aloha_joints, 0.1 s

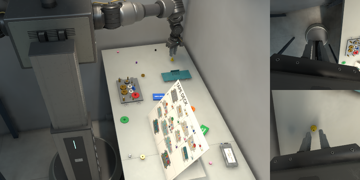R joints 74 70 -123 65 -43 14 -117, 371 -689 63, -1 0 -100, -49 87 1, 24. L joints 110 -2 -105 119 -67 10 10, 372 5 314, 0 0 -100, -34 -94 0, 19. Torso joints 930. Base. Camera -1056 -200 1231, 69 -11 -72, -15 -99 1
[1.912, -0.029, -1.834, 2.080, -1.170, 0.171, 0.181, 0.17, 1.291, 1.222, -2.153, 1.130, -0.758, 0.236, -2.050, 0.22, 0.930, 0.000, 0.000, 0.000]

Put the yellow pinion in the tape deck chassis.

[1.911, -0.029, -1.834, 2.081, -1.170, 0.171, 0.181, 0.17, 1.263, 1.210, -2.143, 1.096, -0.735, 0.248, -2.012, 0.22, 0.930, 0.000, 0.000, 0.001]
